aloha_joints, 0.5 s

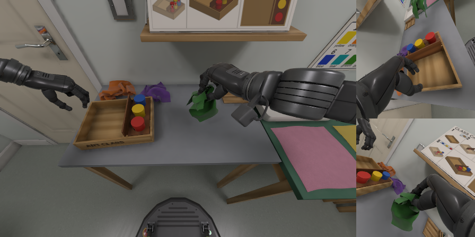R joints 110 59 -84 138 -130 53 -118, 459 -79 220, 40 29 -87, 71 50 49, 2, tips 15 36 124, 24 51 126, 7 55 125, -10 43 56, -22 42 51. L joints 96 76 -73 92 117 -79 -49, 478 374 142, 0 0 -100, -42 91 0, 35, tips 15 -22 124, 24 -71 125, 6 -72 125, -10 -40 66, -22 -39 59. Torso joints 176. Base. Head 0 42. Camera 161 1 470, 62 0 -79, 0 -100 0
[1.677, 1.323, -1.267, 1.605, 2.046, -1.375, -0.849, 0.36, 0.015, -0.022, 0.124, 0.024, -0.071, 0.125, 0.006, -0.072, 0.125, -0.010, -0.040, 0.066, -0.022, -0.039, 0.059, 1.927, 1.023, -1.470, 2.405, -2.271, 0.920, -2.052, 0.03, 0.015, 0.036, 0.124, 0.024, 0.051, 0.126, 0.007, 0.055, 0.125, -0.010, 0.043, 0.056, -0.022, 0.042, 0.051, 0.176, 0.000, 0.000, 0.000, -0.001, 0.732]

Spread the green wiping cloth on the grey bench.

[1.404, 1.247, -0.962, 1.550, 1.954, -1.462, -0.824, 0.37, 0.015, -0.021, 0.124, 0.024, -0.072, 0.125, 0.006, -0.072, 0.125, -0.010, -0.040, 0.066, -0.021, -0.040, 0.059, 1.697, 0.989, -1.276, 2.358, -2.246, 0.978, -2.163, 0.00, 0.016, 0.047, 0.121, 0.022, 0.045, 0.124, 0.006, 0.053, 0.123, -0.010, 0.043, 0.056, -0.021, 0.042, 0.050, 0.216, 0.000, 0.000, 0.000, 0.000, 0.732]
